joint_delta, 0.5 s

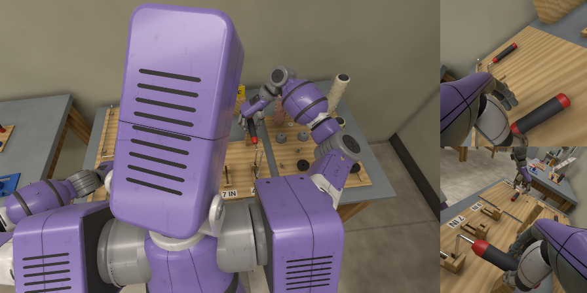R joints 85 45 -47 81 99 -92 -61, 508 -209 159, -12 -3 -99, -3 100 -3, 18, tips 16 29 124, 24 62 126, 5 62 125, -10 43 56. L joints 58 86 -65 127 26 -44 70, 408 324 55, 0 -1 -100, -100 -1 0, 51, tips 15 -14 125, 23 -79 125, 7 -79 126, -10 -40 66. Torso joints 397. Base. Camera -21 -78 861, 55 -1 -84, -10 -99 -6

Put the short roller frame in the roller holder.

R475494496487486521476485t504529489i496482493m500487494r500500500 Lt500500500i500500500r500500500
